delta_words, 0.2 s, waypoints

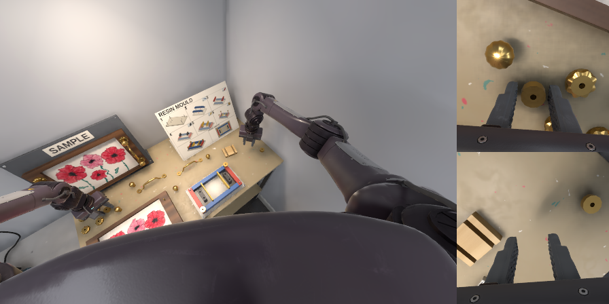R 113 699 480, 0 100 0, 98 0 -20, 34. L -584 771 141, 0 100 0, -61 0 -79, 34. Base. Camera 791, 0 86 52, 100 0 0

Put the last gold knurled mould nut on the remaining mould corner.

R right 0 L down 1 tipaway 0 close 34 B500500500
